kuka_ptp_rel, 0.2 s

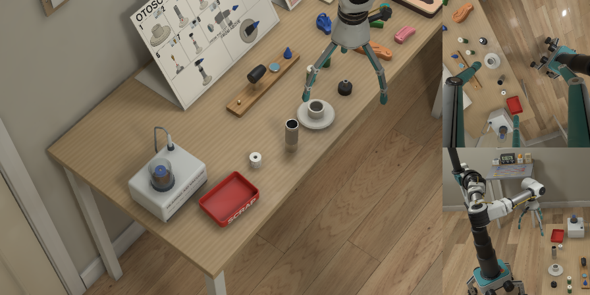R joints 75 113 -74 123 -84 89 102, 250 -472 1093, 0 0 -100, 1 100 0, 175, tips 0 -95 200, 82 47 200, -82 47 200. Torso joints 463. Base. Camera 362 587 2350, 9 -57 -82, -99 -8 -6

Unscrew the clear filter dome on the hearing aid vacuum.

PTP_REL {A1 -1.30, A2 -6.41, A3 1.13, A4 -2.75, A5 -1.38, A6 0.43, A7 8.51}
GRIP(156.6)
SET_thumb({thumb_x 0.0, thumb_y 9.1, thumb_z 0.1})
SET_index({index_x -7.8, index_y -4.5, index_z 0.1})
SET_middle({middle_x 7.9, middle_y -4.5, middle_z 0.1})
